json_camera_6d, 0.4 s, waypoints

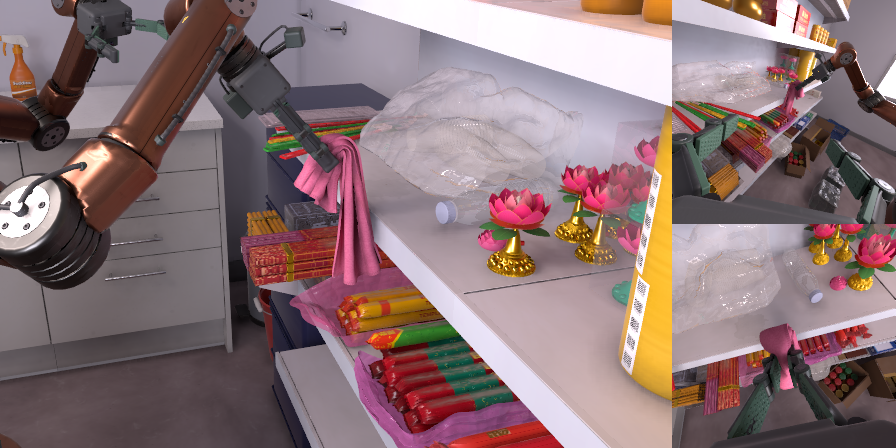R -20 -101 1062, 60 64 48, 31 37 -88, 12. L -363 -340 1390, 73 52 -45, -66 35 -67, 138. Camera 1491, 1 -92 -39
{"right": {"position": [-0.020, -0.101, 1.062], "rotation": [0.738, -0.675, -0.018, 0.312, 0.365, -0.877], "gripper": 0.012}, "left": {"position": [-0.363, -0.340, 1.390], "rotation": [0.189, -0.780, -0.597, -0.660, 0.349, -0.665], "gripper": 0.138}}

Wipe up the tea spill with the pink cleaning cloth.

{"right": {"position": [-0.059, -0.104, 1.047], "rotation": [0.743, -0.669, -0.014, 0.313, 0.366, -0.876], "gripper": 0.007}, "left": {"position": [-0.363, -0.339, 1.390], "rotation": [0.189, -0.780, -0.597, -0.660, 0.349, -0.665], "gripper": 0.138}}
